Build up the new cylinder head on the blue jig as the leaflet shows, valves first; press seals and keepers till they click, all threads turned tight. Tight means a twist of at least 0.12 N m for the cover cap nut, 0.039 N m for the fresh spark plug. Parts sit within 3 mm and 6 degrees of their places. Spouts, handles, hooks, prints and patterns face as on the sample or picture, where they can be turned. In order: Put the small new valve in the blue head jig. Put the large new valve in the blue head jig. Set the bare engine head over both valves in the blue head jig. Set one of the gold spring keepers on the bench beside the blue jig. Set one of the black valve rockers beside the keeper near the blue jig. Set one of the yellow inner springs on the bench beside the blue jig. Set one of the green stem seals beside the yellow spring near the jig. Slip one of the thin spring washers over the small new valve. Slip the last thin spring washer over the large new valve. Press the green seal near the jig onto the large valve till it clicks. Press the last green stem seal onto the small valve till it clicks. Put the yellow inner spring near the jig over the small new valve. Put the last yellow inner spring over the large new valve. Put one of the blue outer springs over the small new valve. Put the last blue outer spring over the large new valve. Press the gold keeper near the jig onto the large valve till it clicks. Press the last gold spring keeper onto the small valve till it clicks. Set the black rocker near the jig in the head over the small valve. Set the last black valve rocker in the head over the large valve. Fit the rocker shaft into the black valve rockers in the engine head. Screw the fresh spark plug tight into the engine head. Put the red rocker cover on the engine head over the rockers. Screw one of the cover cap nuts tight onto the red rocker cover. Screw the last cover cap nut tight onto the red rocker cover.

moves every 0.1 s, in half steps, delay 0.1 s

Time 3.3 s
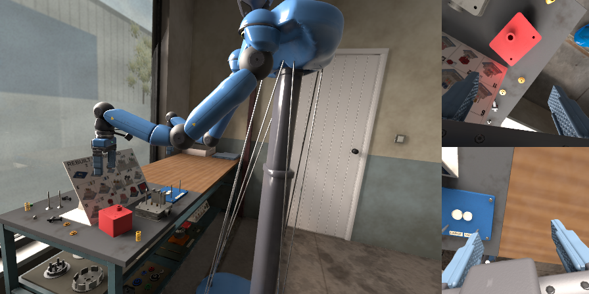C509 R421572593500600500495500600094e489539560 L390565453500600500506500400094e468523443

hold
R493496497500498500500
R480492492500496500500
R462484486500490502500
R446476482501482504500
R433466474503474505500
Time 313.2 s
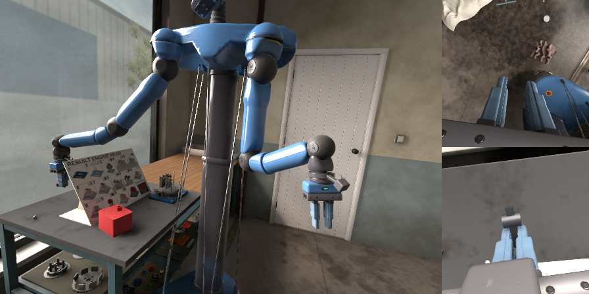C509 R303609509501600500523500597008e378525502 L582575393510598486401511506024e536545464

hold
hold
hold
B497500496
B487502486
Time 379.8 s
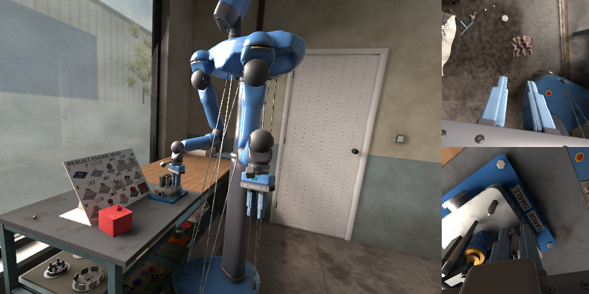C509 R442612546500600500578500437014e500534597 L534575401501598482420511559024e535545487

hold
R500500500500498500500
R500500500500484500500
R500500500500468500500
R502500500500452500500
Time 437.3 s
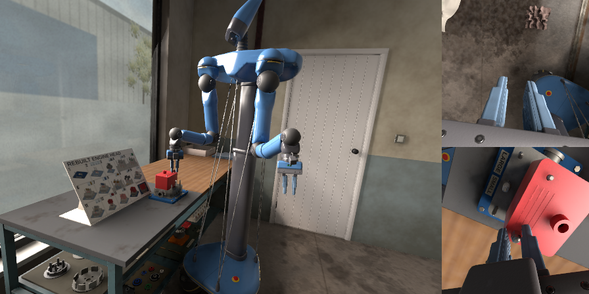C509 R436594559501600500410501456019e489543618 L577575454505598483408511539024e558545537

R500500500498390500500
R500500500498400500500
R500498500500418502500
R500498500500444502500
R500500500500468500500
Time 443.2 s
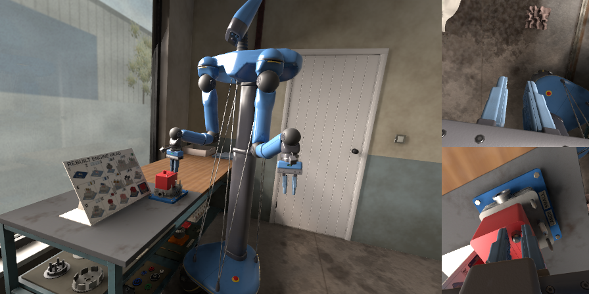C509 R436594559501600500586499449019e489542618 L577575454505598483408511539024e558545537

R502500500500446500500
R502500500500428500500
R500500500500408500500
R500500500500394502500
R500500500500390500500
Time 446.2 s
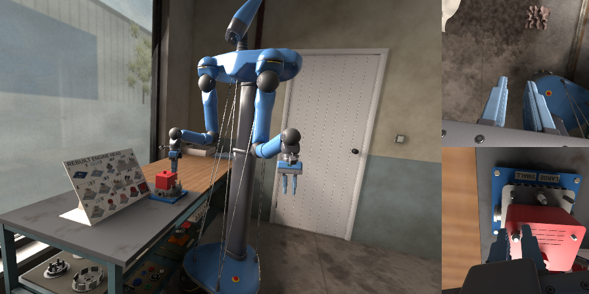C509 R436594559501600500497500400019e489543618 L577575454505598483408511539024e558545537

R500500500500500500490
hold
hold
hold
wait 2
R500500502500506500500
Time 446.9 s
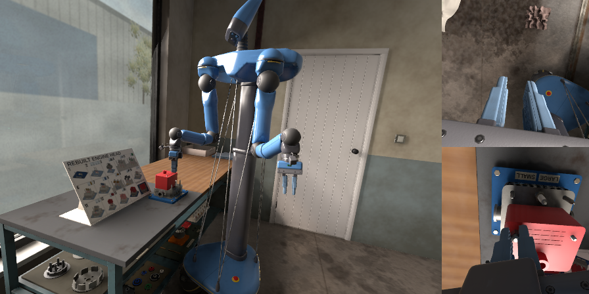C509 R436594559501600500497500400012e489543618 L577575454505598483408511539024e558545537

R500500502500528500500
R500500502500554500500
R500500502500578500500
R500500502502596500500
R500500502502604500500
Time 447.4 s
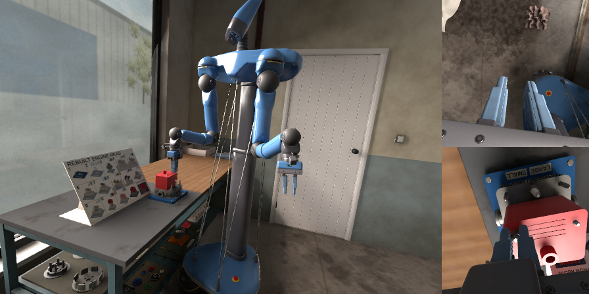C509 R436594559501600499460500408012e489542618 L577575454505598483408511539024e558545537

R500500500500606500500
R500500500500606500500
R500500500500604500500
R500498500500604498500
R500498502500606498500
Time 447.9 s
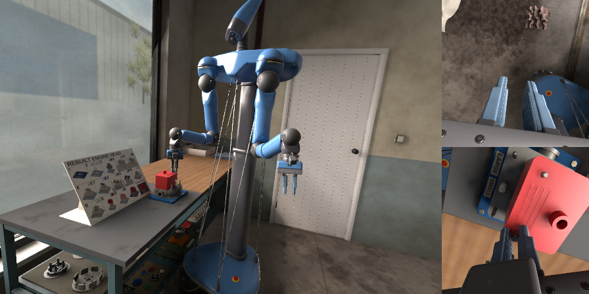C509 R436594559500600499402500483012e489542618 L577575454505598483408511539024e558545537

R500498502500606500500
R500498500502606500500
R500498500500606498500
R500498500500606500500
R500498502500606500500
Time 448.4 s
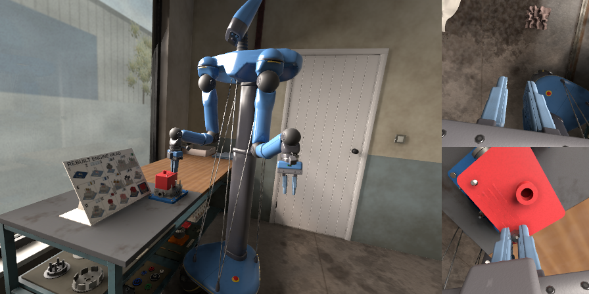C509 R436594559501600500432501574012e489543618 L577575454505598483408511539024e558545537

R500498502500606500500
R500498502500606500500
R500498502500606500500
R500498502500606498500
R500498502500606498500
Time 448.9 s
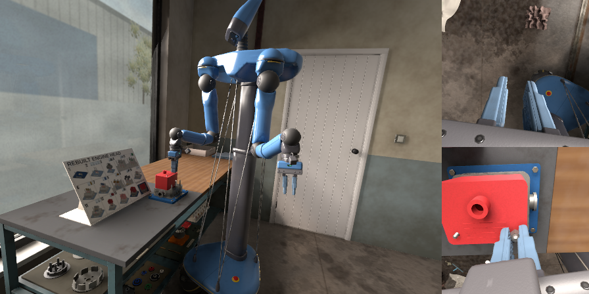C509 R436594559500600500525500597012e489542618 L577575454505598483408511539024e558545537

R500498502500606500500
R500498502502604500500
R500498502502604500500
R500498502500606500500
R500498502500606500500
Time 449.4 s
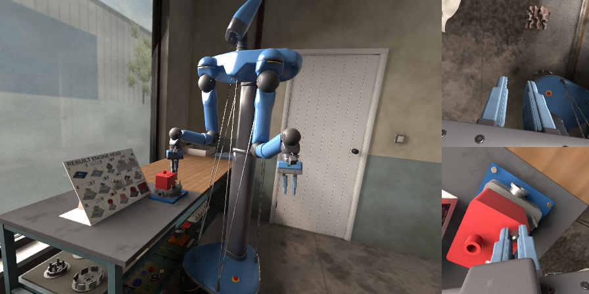C509 R436594558500600500595500532012e489542618 L577575454505598483408511539024e558545537

R500498502502602500500
R500498502500584500500
R500498502500560500500
R500498502500532498500
hold
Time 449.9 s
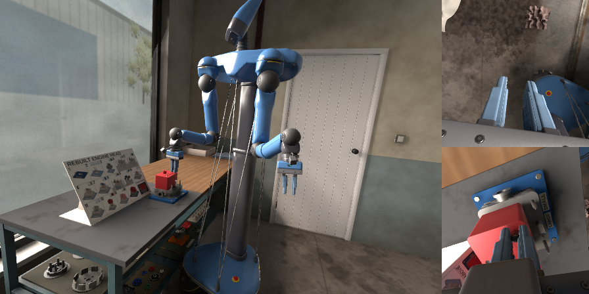C509 R436594558500600499587500451012e489542618 L577575454505598483408511539024e558545537

hold
R500498502500500500510
R500498502500500500507
hold
hold
R500498502500496500500
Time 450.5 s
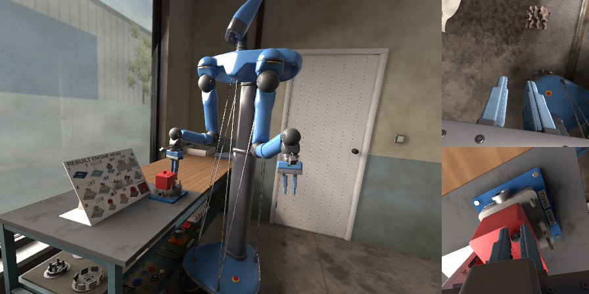C509 R436594559501600499585499447022e489542618 L577575454505598483408511539024e558545537

R500500500500484500500
R500500500502468500500
R500500500500452500500
R502500500500438500500
R502500500500418500500
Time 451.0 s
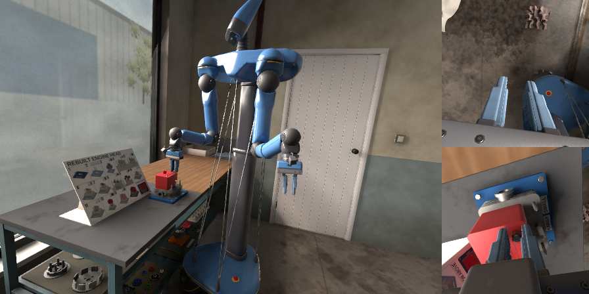C509 R436594559501600500595499467019e489543618 L577575454505598483408511539024e558545537

R500500500500400500500
R500500500500392500500
R500498500500390500500
R500498500500390500500
R500500500500390500500
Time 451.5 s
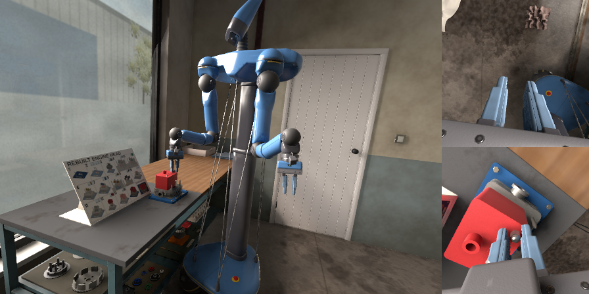C509 R436594559501600500584500555019e489543618 L577575454505598483408511539024e558545537

R500500500498390500500
R500500500498390500500
R500500500500390500500
R500500500500390500500
R500500500500390500500
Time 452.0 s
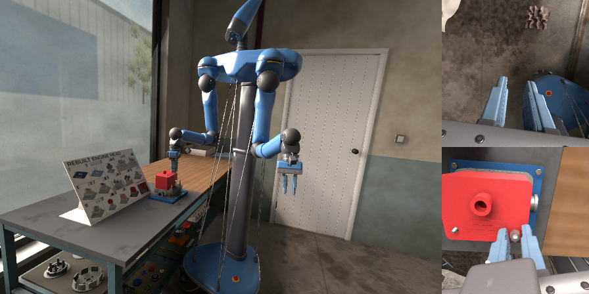C509 R436594559501600500495500600019e489543618 L577575454505598483408511539024e558545537

R500500500500390502500
R500498500500390502500
R500498502500390500500
R500500500500390500500
R500500500500390500500
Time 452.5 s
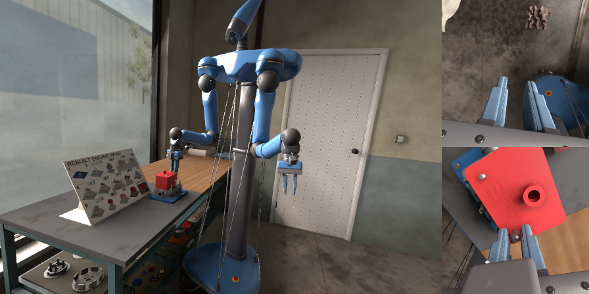C509 R436594559500600500411501546019e489542618 L577575454505598483408511539024e558545537

R500500500500390500500
R500500500500392500500
R500500500500392500500
R500498500500390500500
R500498500500390502500
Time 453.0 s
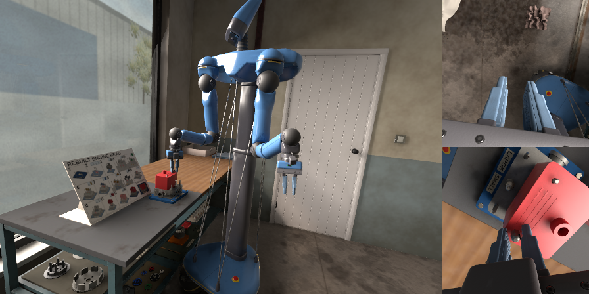C509 R436594559501600500415501448019e489543618 L577575454505598483408511539024e558545537

R500500500498394502500
R500500502500408500500
R500500500500428500500
R500500500500456500500
R500500500500480500500
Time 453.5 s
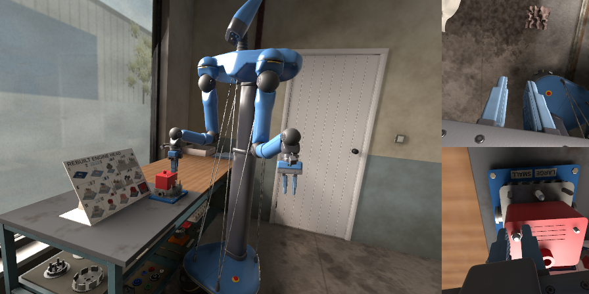C509 R436594559500600500488500401019e489543618 L577575454505598483408511539024e558545537

R500500500500492500500
hold
hold
R500498500500500500490
hold
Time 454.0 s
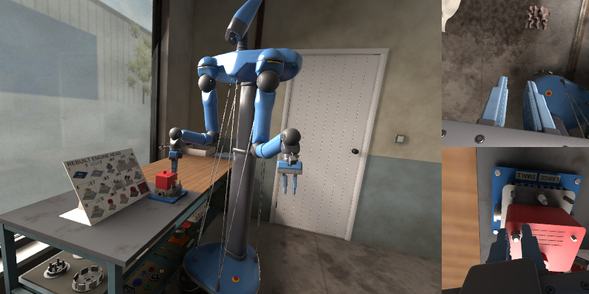C509 R436594559501600500498500400019e489543618 L577575454505598483408511539024e558545537

hold
hold
R500500502500506500500
R500500502500528500500
R500500502500554500500
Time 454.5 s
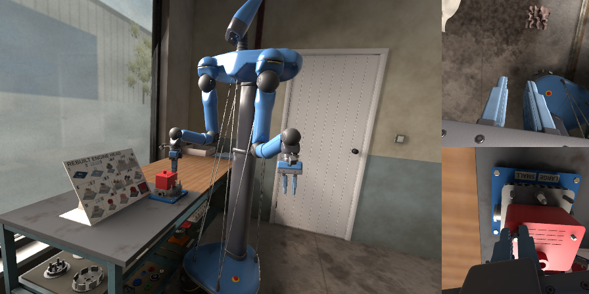C509 R436594559501600500493500400012e489543618 L577575454505598483408511539024e558545537

R500500502500578500500
R500500502500596500500
R500500502500604500500
R500500502500606500500
R500500502500606498500
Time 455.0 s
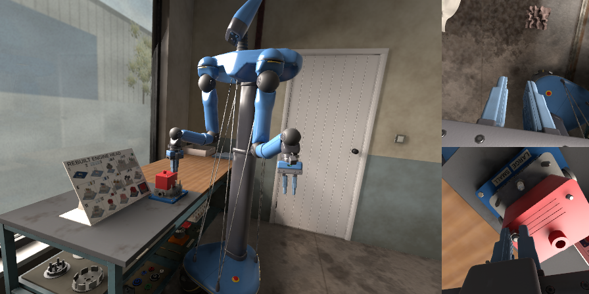C509 R436594559500600500422500437012e489542618 L577575454505598483408511539024e558545537

R500500500500606498500
R500500500500606500500
R500500502500606500500
R500500502500606498500
R500500502500606498500
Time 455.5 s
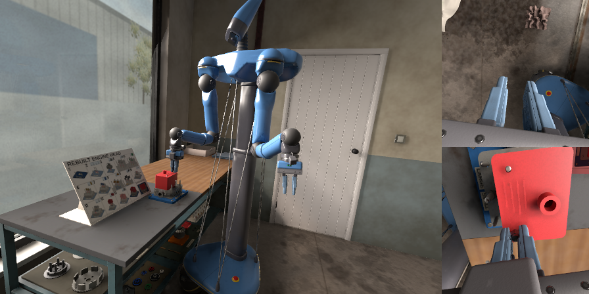C509 R436594559500600499405500532012e489542618 L577575454505598483408511539024e558545537

R500500502502606500500
R500500502502606500500
R500500502500606498500
R500500502500606500500
R500500502500604500500
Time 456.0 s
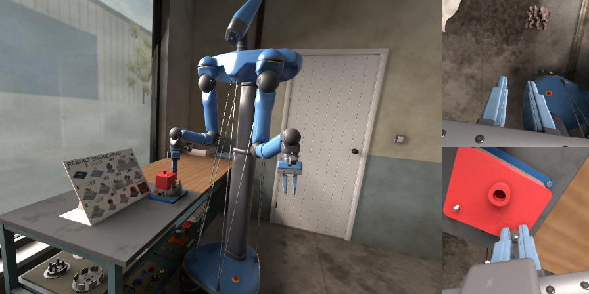C509 R436594559501600500476501597012e489542618 L577575454505598483408511539024e558545537

R500500502500606500500
R500500502500606500500
R500500502500606498500
R500500502500606498500
R500500502500606500500
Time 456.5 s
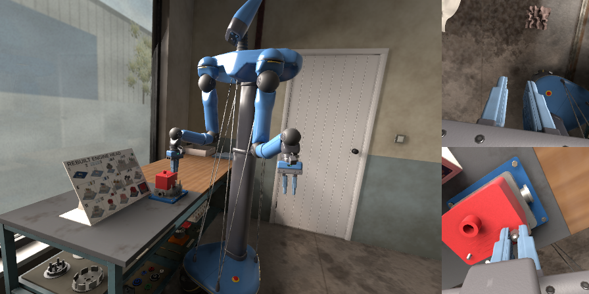C509 R436594559501600499568500573012e489542618 L577575454505598483408511539024e558545537

R500500502502606500500
R500498502502606500500
R500498502500606500500
R500498502500602500500
R500498502500584500500
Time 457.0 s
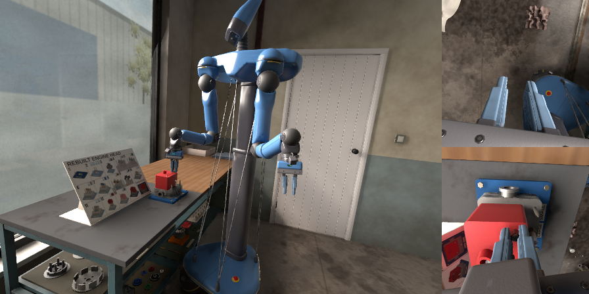C509 R436594558500600500598500482012e489543618 L577575454505598483408511539024e558545537

R500498502500560500500
R500498502500532500500
hold
hold
R500498502500500500507
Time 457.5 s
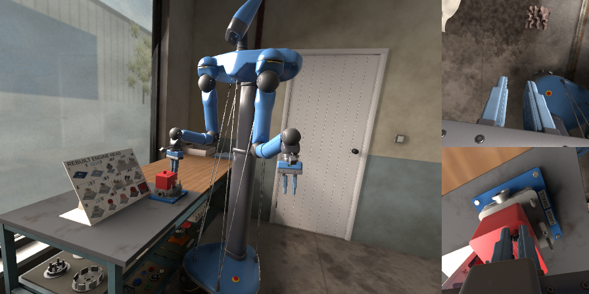C509 R436594558500600499585500447012e489542618 L577575454505598483408511539024e558545537

hold
hold
hold
R500500500500496500500
R500500500500484500500
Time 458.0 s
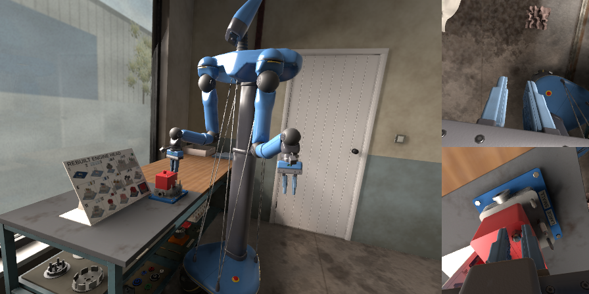C509 R436594559500600499585500447019e489542618 L577575454505598483408511539024e558545537

R500500500500468500500
R500500500500452500500
R500500500500436500500
R500500500500416500500
R500500500500400500500
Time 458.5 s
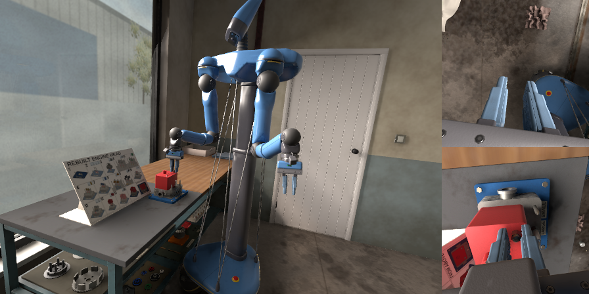C509 R436594559500600500599500488019e489542618 L577575454505598483408511539024e558545537

R500498500500392500500
R500498500500390500500
R500500500500390500500
R500500500500390500500
R500500500500392500500
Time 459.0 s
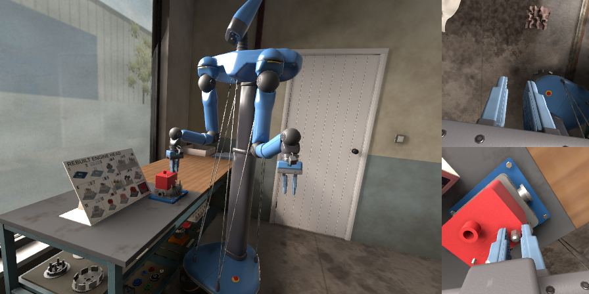C509 R436594559501600500562500578019e489543618 L577575454505598483408511539024e558545537

R500500500500390500500
R500500500500390500500
R500500500500390500500
R502500500500392500500
R502498500500390500500
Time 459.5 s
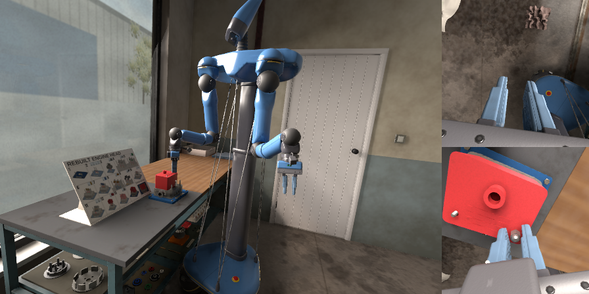C509 R436594559501600500465500594019e489543618 L577575454505598483408511539024e558545537

R500498500500390500500
R500500500500390500500
R500500500500390500500
R500500502500390500500
R500500500498392500500
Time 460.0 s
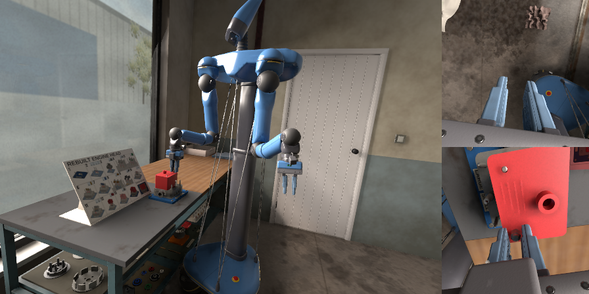C509 R436594559501600500401501517019e489543618 L577575454505598483408511539024e558545537

R500500500498392500500
R500500500500390500500
R500500500500390502500
R500498500500390502500
R500498502500394500500
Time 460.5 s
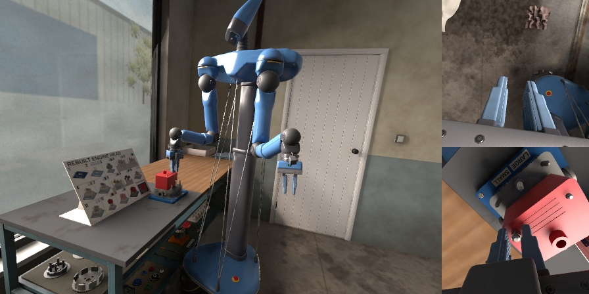C509 R436594559500600500435500424019e489543618 L577575454505598483408511539024e558545537

R500500500500408500500
R500500500500430500500
R500500500500456500500
R500500500500478500500
hold
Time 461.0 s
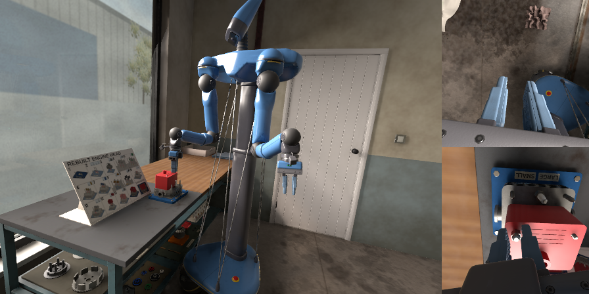C509 R436594559501600500495500400019e489543618 L577575454505598483408511539024e558545537

hold
R500500500500500500490
hold
hold
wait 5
R500498502
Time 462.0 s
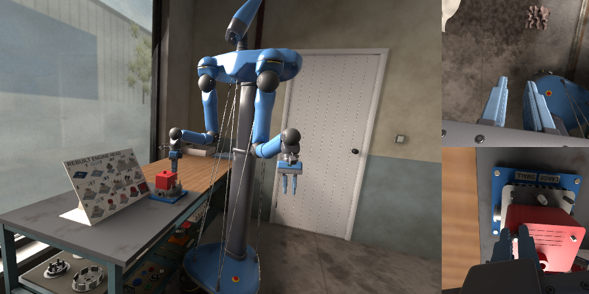C509 R436594559501600500497500400012e489543618 L577575454505598483408511539024e558545537

hold
R500498502500504500500
R500498502500528500500
R500498502500554500500
R500498502500578500500
R500498502500598500500
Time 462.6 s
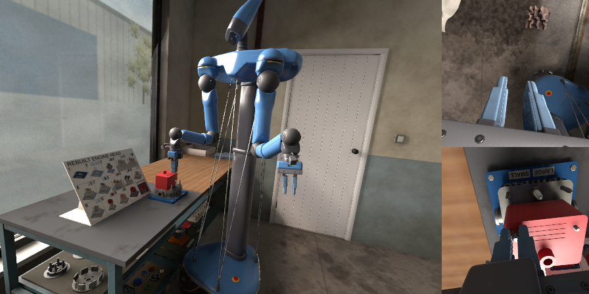C509 R436594559501600500470500405012e489543618 L577575454505598483408511539024e558545537

R500498502500606500500
R500498502500606500500
R500498502500606500500
R500498502500606500500
R500498502500608498500
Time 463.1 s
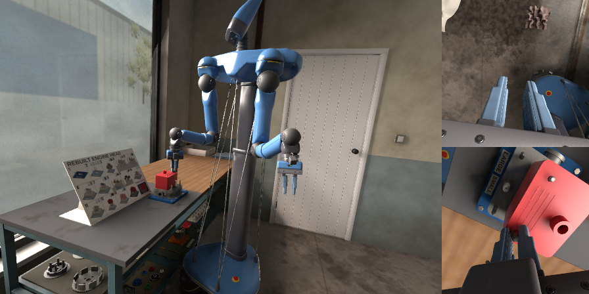C509 R436594559500600500404500472012e489542618 L577575454505598483408511539024e558545537

R500498502500608498500
R500498502500606500500
R500498502502606500500
R500498502502606500500
R500498502500606500500
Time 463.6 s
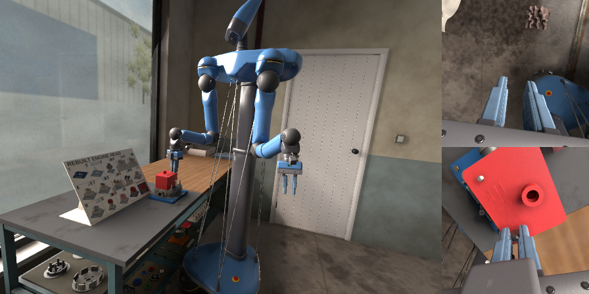C509 R436594559500600500425500566012e489542618 L577575454505598483408511539024e558545537

R500498502500608500500
R500498502500608500500
R500498502500606500500
R500498502500606498500
R500498502500606498500
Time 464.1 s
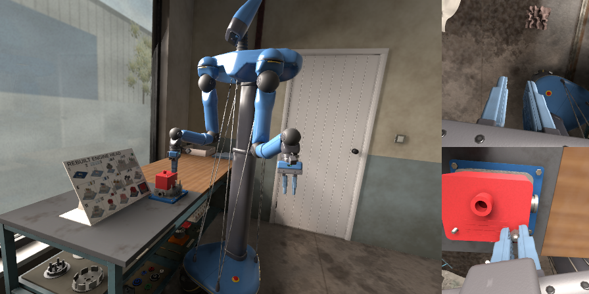C509 R436594559500600500515500599012e489542618 L577575454505598483408511539024e558545537

R500498502500606500500
R500498502500606500500
R500498502500606500500
R500498502502606500500
R500498502502606500500
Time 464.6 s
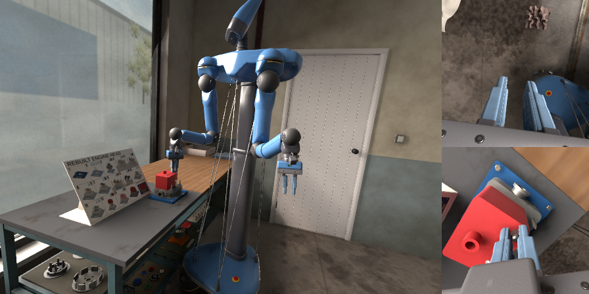C509 R436594559500600499591500541012e489542618 L577575454505598483408511539024e558545537

R500498502500606500500
R500498502500602500500
R500498502500584500500
R500498502500560500500
R500498502500532500500
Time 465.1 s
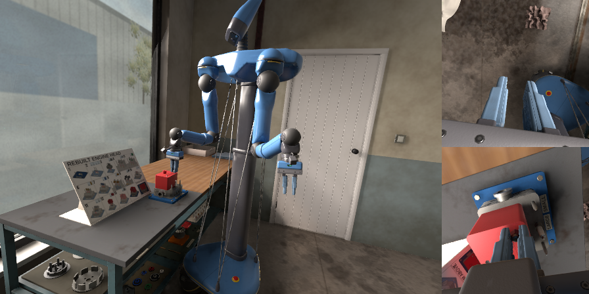C509 R436594559500600500589500455012e489542618 L577575454505598483408511539024e558545537

hold
hold
R500498502500500500510
R500498502500500500507
hold
hold
